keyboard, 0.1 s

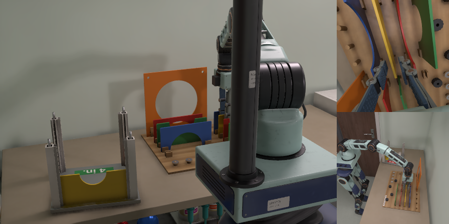R 206 598 1629, 0 100 0, 32 0 -95, 30. Base. Camera 696, -1 33 94, 100 2 0

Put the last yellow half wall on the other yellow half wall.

> x30
